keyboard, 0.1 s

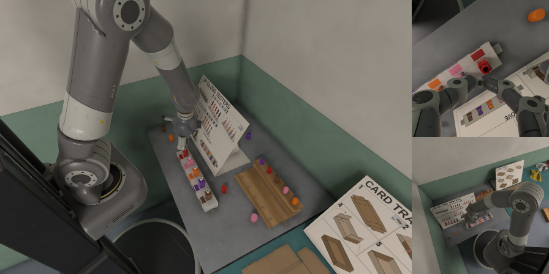R -114 698 644, -11 99 8, 19 -5 98, 8, tips 0 -18 175, 30 94 176, 0 14 178, -30 95 176. Base. Camera 831, -2 72 70, 100 3 0

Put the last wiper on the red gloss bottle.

> a2 f2 w4 x8
